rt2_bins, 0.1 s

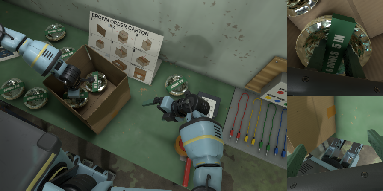R 398 -333 254, -9 64 -76, -1 -76 -65, 110. L 367 82 99, -7 12 -99, -87 -50 0, 31. Base. Camera 121 -407 1054, 37 17 -91, 41 -91 0

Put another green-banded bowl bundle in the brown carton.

0 128 128 128 128 128 128 0 127 130 120 128 128 128 195 128 128 128
